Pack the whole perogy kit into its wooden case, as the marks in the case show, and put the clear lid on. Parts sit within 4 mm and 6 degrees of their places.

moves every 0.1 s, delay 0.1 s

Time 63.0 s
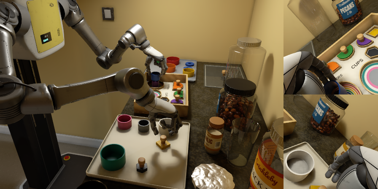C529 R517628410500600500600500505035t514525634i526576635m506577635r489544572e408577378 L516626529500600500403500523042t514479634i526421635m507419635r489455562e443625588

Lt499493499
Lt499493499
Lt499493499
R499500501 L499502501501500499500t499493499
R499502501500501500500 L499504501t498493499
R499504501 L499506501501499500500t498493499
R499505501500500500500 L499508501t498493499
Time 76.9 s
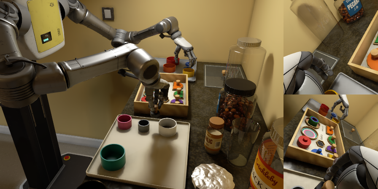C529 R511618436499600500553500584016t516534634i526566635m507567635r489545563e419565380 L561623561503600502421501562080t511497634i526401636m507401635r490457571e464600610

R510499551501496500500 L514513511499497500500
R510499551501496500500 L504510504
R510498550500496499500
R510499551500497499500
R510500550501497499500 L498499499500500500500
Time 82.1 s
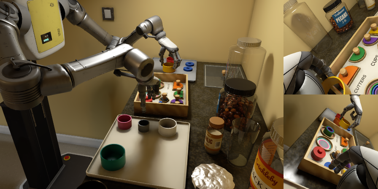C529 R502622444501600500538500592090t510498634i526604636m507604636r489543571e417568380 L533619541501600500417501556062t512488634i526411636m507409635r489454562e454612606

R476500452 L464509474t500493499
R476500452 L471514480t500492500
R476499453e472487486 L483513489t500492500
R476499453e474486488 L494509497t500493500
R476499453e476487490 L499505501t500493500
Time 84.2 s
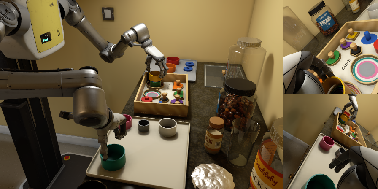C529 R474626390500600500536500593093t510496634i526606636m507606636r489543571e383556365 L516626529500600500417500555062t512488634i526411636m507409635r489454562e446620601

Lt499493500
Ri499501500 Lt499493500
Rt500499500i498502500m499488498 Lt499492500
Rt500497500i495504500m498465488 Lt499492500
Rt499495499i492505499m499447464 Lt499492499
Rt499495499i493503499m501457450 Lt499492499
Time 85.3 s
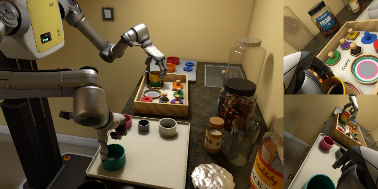C529 R474626390500600500536500593073t509490633i517612634m507547581r489543571e383556365 L516626529500600500417500555062t512488634i526411636m507409635r489454562e446620601

R498501502t501506501i500495501 L499502502t499492500
R497505502 L499505501t499492499
R497507501t500504501i500497501 L499507501t499492499
R498508501t500499500i499500500 L499509501t499493499
R499509501t500501500i500497500 L499511501t499493500
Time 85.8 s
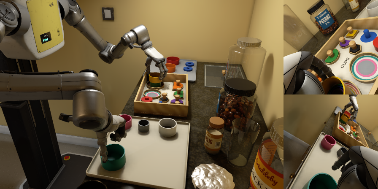C529 R473629390500600500536500593064t510496634i516607636m507547580r489543571e383557366 L516629529500600500417500555062t512488634i526411636m507409635r489454562e444621601

R499508501t500506501i500493501m500500497r500501498 L499512501t499493500
R499506501t500500499i500505499m500501500r501500500 L499512501t499492500
R499505502t501502499i500505498m500500501r500500501 L499511502t499495500i500501500m500503500
R499503502t501503499i500511497m500500502 L499508501t500499500i500501500m500501500
R499501502t501508500 L499505501t500501500i500499500m500499500
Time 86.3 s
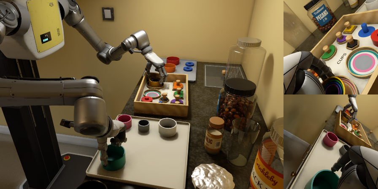C529 R473633390500600500536500593059t510499634i516603637m507547580r489543571e383559366 L516635529500600500417500555063t512489634i526411636m507409635r489454562e442623602

R500500501t501506500 L499503501
Rt501505500 Lt500501500i500498500m500499500
Rt500503500i500501500m500500499r500500499 Lt500501500i500498500m500499500
Rt500506501i500496501m500500497r500500497 Lt499504500i500496500m500496500
Rt500505501m500500496 Li500495500m500496500r500501504
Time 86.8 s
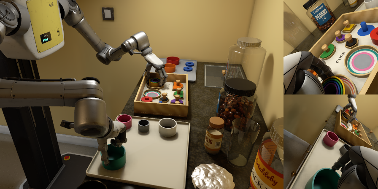C529 R473633390500600500536500593054t511506634i516606636m507547580r489543571e383560366 L516636529500600500417500555066t512491634i526408636m507407635r489454562e441623602

R499495502t500505500i500496501r500500497 L499496501r500501506
R499487502t500505500m500500497r500500497 L499489501r500501506
R500477505500501500500t500504500i500496501m500500497r500500497 L499481502500499500500t499504500i500496500m500497500r500501505
R502468511500502500500t500503500m500500497r500500497 L500473504t499507500i500493500m500493500r500501504
R505466521500503500500t500504500m500500497r500501497e503483498 L504471512t499507500i500493500m500493500
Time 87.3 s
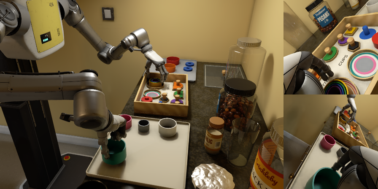C529 R474627391500600500537500593050t512509634i516604637m507547574r489544566e383557365 L516631529500600500416500555078t511496634i526402636m507402635r489456569e443622601

R509471535500504500500t500504500m500500497 L511478528500498500500
R513479546500505501500t500504500r500501498 L516486541500497500500
R515488551500505500500t500504500m500501498r500501498 L518493547500496500500
R515495552500506500500t500504500 L519497547500496500500
R514498553500506500500 L518498546500496499500
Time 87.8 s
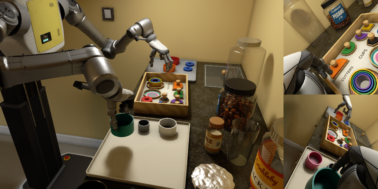C529 R481616412500600500545501589050t512509634i517603637m507548570r489545562e388553366 L524622547500600500414500551089t510502634i526396636m507396635r489456571e446617610

R514499552501506499500 L518499545500495499500
R514499551501507499500 L518500545500495500500
R514499552500507499500 L518501546500496500500
R515499552500507499500 L518503546500496499500
R515499552500507499500 L517507543501496499500
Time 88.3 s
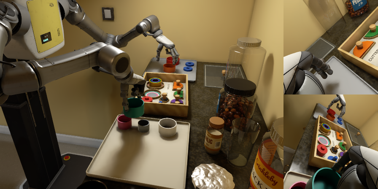C529 R490616440499600500556501583050t512509634i517603637m507548570r489545562e402562371 L535622572500600500410500544089t510502634i526396636m507396635r489456571e444611621

R514499552500507499500 L513512535501497500500
R514499551501506499500 L509515524500498500500
R514499550501506500500e535517529 L504512512
R514499551500507500500e536516533 L500507504501499499500
R514499551500506499500e535516536
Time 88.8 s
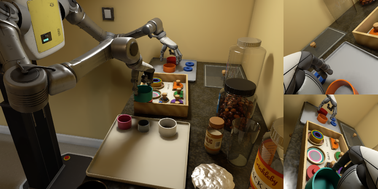C529 R499615469499600500566501575050t512509634i517603637m507548570r489545562e421572384 L541629586500600500408500540089t510502634i526396636m507396635r489456571e442609626

R514500551500506499500e533515538 L498500499
R514500551500505499500
R514503550500505499500
R513509548500504499500
R510515538500503499500
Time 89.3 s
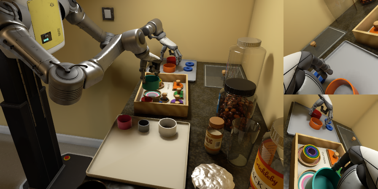C529 R508617497499600500573501568050t512509634i517603637m507548570r489545562e440579405 L541630586500600500408500540089t510502634i526396636m507396635r489456571e442610626

R505521520
R500522504
R498517497
R498510497
hold
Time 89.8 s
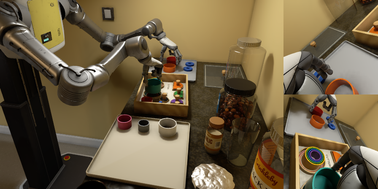C529 R511626505500600500575500566050t512509634i517603637m507548570r489545562e443586415 L541629585500600500408500540089t510502634i526396636m507396635r489456571e442610626

Rt500504500
Rt500504500
R499499499t499504500
Rt499504500
Rt499504500
R498499498t499504500i500497501 L498498498
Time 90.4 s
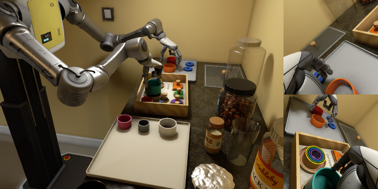C529 R511627505500600500575500567050t512509634i517603637m507548570r489545562e442587415 L541630586500600500408500540089t510502634i526396636m507396635r489456571e442610626

R498499497t499504500 L498498497
Rt500505500
Rt500505500i500498500
R499499499t500505500
Rt500505500i500499500
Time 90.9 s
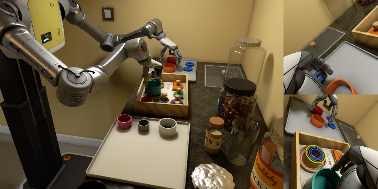C529 R511627504500600500575500567051t512508634i517602637m507548570r489545562e442587415 L541629585500600500408500540089t510502634i526396636m507396635r489456571e442610626

R498499498t500506500 L499500499
R497500497501500499500t500507500 L499502498
R497501497t500507500 L498505498
R497501498 L498507498
R498502499 L499508499
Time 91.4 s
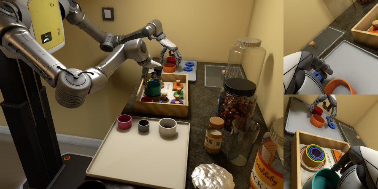C529 R510628503501600500575499567051t512508634i517602637m507548570r489545562e441588414 L541631585500600500408500540089t510502634i526396636m507396635r489456571e441610626

R499503499 L499508499
R499504500 L498508499i500502500m499503500
R498506500 L498506499t501496500i500506500m499507500
R498507499t500503500 L499504499t501492500i500509500m500510500
R499506499t500499500 L499503499t501491500i500510500m500505500
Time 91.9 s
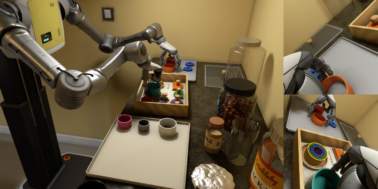C529 R510631503501600501575499567051t512508634i517602637m507548570r489545562e440589414 L541636585500600500408500540082t510499634i526401636m506401635r489456571e440612625

R499503499i500501500 Lt501492500i500503500m500505500
Ri500502500 Lt499504500i500503500m500500499
Rt500501500i500503499 Lt500499500i499500500m500502500
Rt500499500 Lt500495500i500502500m500504500r500500497
Lt500493500
Ri500504499 Lt500494500i500502500m500504500r500500497
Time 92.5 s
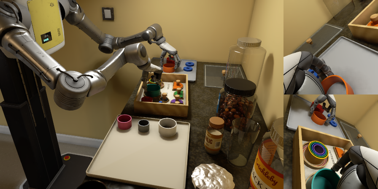C529 R510632503501600501575499567053t511504634i517601637m507548570r489545562e439590415 L541637585500600500408500540073t511495634i526407636m507406635r489456569e440612625

R498495499t500503500i499506499m500499510r500498509 L498495499t500494500i500503500r500500497
R498487499t500508500i499502500m500499506r500499506 L499487499t500494500r500500497
R500480492t500505500m500500501r500500502 L499477498t500494500m500505499r500500497
R503476478500501500500t499503500i500497501m500500497r500500497 L497470496500501500500t500494500r500499497e511493500
R505480465t499492499i500507498m500500505r500499504 L494469488500502500500
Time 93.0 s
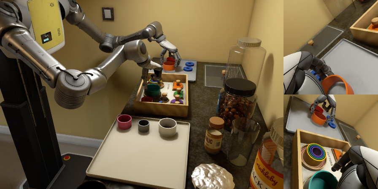C529 R510628502501600500575499567048t512510634i516602637m507547576r489544567e440588413 L541632585500600500408500539072t511495634i526407636m507406635r489456565e441611625

R504491473i500505498m500500506 L494480487500502500500
R501497490t499494500i500501499 Lt500493500m500504500r500499498
Ri500496499
Ri500496500
Ri500499500
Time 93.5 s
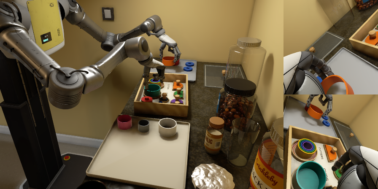C529 R512623492501600501575499566057t511502634i516604636m507547580r489543571e438583407 L539624581500600500409500542072t511495634i526408636m507406635r489455562e444609625

Rt500505500i500497501m500500499r500500499
Rt500499500i500498500m500500501r501500500 L498498498
R500498490t500503500i500496500m500500499r500500499 L496494493
R503497478t500497500i500500499m500500501r500500501 L493488486500502500500
R505497463500501500500 L488486472500504500500
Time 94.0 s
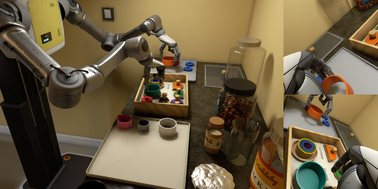C529 R512623491501600500575499566053t511504634i516599636m507547580r490543571e438583406 L539623580500600500409500542072t511495634i526408636m507406635r489454561e444609625

R507498453 L482490459500505500500
R508499448500501500500i500501500 L479494453500506500500
R509499447500501500500 L478496452500506500500
R509499448500501500500 L479498452500507500500
R509499448500502500500 L479499453500507500500
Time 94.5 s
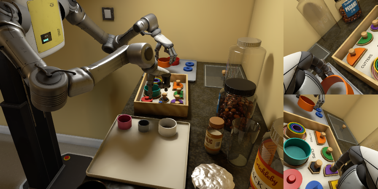C529 R517622467501600501576499565056t511502634i516600635m507547581r489543572e430577393 L530619560501600500413500550072t511495634i526408636m507406635r489454561e447612618

R509499449 L479501454500507501500
R508501449 L479502453499507501500
R508504451499501500500 L481507457499506500500
R507508456 L483512465500504500500
R505509469500501500500 L489512479
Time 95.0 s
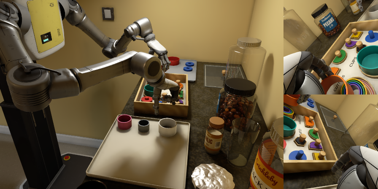C529 R521623439500600501577499563056t511502634i516600635m507547581r489543572e423571385 L519621534500600500420500560072t511495634i526408636m507406635r489454561e449616606

R502508485 L495510493499501500500
R500505496 L499506500
hold
R499499502499500500500 L499500502
hold
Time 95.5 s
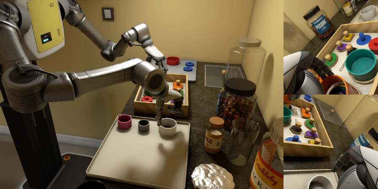C529 R523627429500600501578499563056t511502634i516600635m507547581r489543572e421572384 L516626529500600500422500562072t511495634i526408636m507406635r489454561e447619603

L499499501
hold
R499498502
R499498503 L500499503
R499498503 L500499504
hold
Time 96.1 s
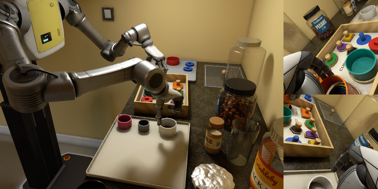C529 R523627430500600500578500563056t511502634i516600635m507547581r489543572e421572384 L516626529500600500422500562072t511495634i526408636m507406635r489454561e447619603

R499499501
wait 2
R498500501 L499500500
R498502502 L499502499
R498504502 L499503499
R498506501 L500503500
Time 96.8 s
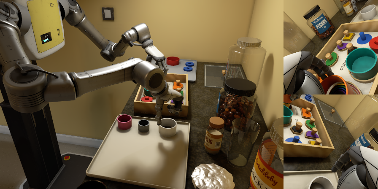C529 R523627430500600500578500563056t511502634i516600635m507547581r489543572e421572384 L516626529500600500422500562072t511495634i526408636m507406635r489454561e447619604

R499507501 L500504500
R499508501 L499506500
R499507501 L499509501
R498506500i500498500 L499511501
R498505500t500503500i500495500 L498512501
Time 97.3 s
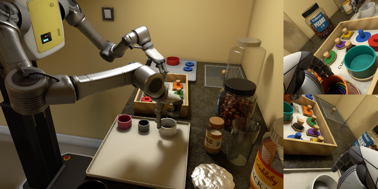C529 R523632431500600500578500563056t511502634i516600635m507547581r489543572e421574385 L516630529500600500422500562072t511495634i526408636m507406635r489454561e445620604

R499504500t501506500i500492500 L498512501t500494500i499502499
R499503501t501509500 L499509501t500497500i500501500m500502500
R499502501t502510500i500494500 L500507500t500501500i500500501m500499500
Rt500503500i500494500 L499504500i500499500
Rt499500500i500497500r500500499 Lt500501500i500499500m500499500
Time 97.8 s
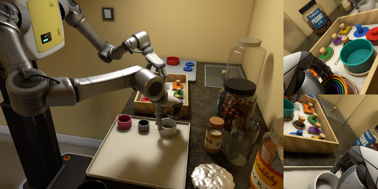C529 R523634430500600500578500563044t512510634i516592635m507547581r489543572e421576385 L516636529500600500422500562073t511496634i526407636m507406635r489454561e443621604

Rt500504500i501493500m500500497r500500498 Li500498500m500499500
Rt500507500i501493500r500500497 Lt500502500i500498500m500498500
Rt500507500m500500496r500500497 Lt499504500i500496500m500496500
Rt500507500i500493500m500500497r500500497 Li500495500m500495500r500501502
R499493501t500507500m500500497r500500497 L499493501t500501500i500495500r500501506
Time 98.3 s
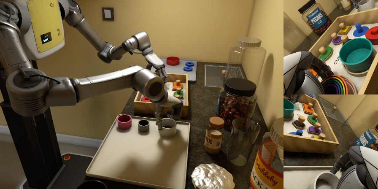C529 R523634430500600500578500563043t512509634i517590635m507547577r489543569e421576386 L516636529500600500422500562079t511499634i526404636m507403635r489454561e442622604

R499485501t500507500m500500497r500500497 L499484501r500502507
R499476500t500507500m500500497r500500497e504486497 L501475504501499500500t500502500i500495500m500495500r500501506e512493497
R498469501 L503469510501498500500t499506500i500492500m500492500r500501504e515491499
R497468511t500507500m500500497r500501498 L508473524501495500500t499507500i500493500m500493500
R495473526 L513483539501492500500m500496500
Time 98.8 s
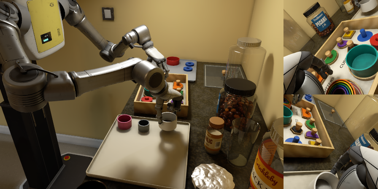C529 R523623431500600500578500562043t512509634i516590635m507547572r489543564e422569383 L518625532500600501420500560095t510504634i526393636m507393636r489457570e447618605

R493481539500501500500 L517492549501489500500t500501500
R491489548t500507500m500501499r500501499 L518497552501486500500
R490495551 L518499551502485500500r500500501
R490498551500501500500 L518499550502484500500
R490499549 L518499549503484500500
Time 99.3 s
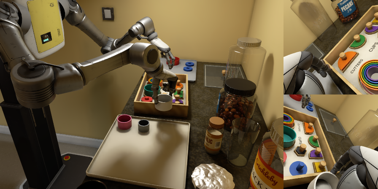C529 R519617451500600500579500562043t512509634i516590635m507548570r489545562e426571387 L527622556500600502409499542099t509507634i526391636m507391636r489457571e446615614

R490499550 L517499549503483500500
R490499550 L517499550503483499500
R490499550500501500500 L518499549503483499500
R490500550e520508528 L518499549503483499500
R490500550 L517499549503484499500
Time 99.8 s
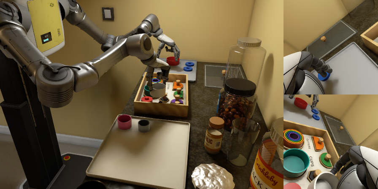C529 R515617482500600500580500560043t512509634i516590635m507548570r489545562e438578402 L539622586498600506400497508099t509507634i526391636m507391636r489457572e445611622

R490502547501501500500 L517500549502485498500
R491505542 L517502548502487498500
R493507530 L516508543503489499500
R496507516 L513514537503491499500
R497505505 L508514524502493499500
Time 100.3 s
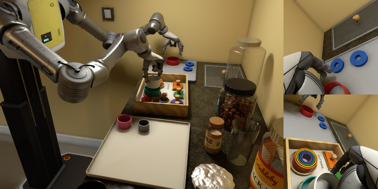C529 R512619503500600500581500559043t512509634i516590635m507548570r489545562e444583414 L548624610497600509401499485099t509507634i526391636m507391636r489457572e446607625

L503511509
R498499499 L500506500501499499500
hold
hold
hold
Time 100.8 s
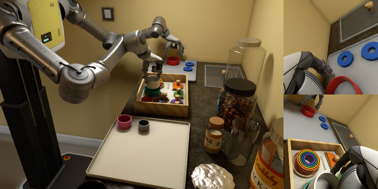C529 R511620505500600500581500559043t512509634i516590635m507548570r489545562e444584415 L551629616497599510402500478099t509507634i526391636m507391636r489457572e446608625

hold
R499499498
R498499497 L499498497
R498499497
hold
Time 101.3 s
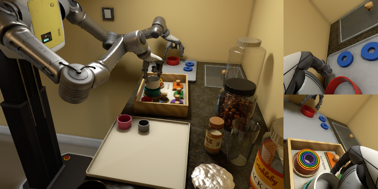C529 R511620504500600500580500559043t512509634i516590635m507548570r489545562e444584415 L551629616498599510402500478099t509507634i526391636m507391636r489457572e446608625

hold
L498499500499500499500
R499500500499500500500 L498500500494500498500
R499501501 L499502500490500497500
R498502500 L499504500493500498500
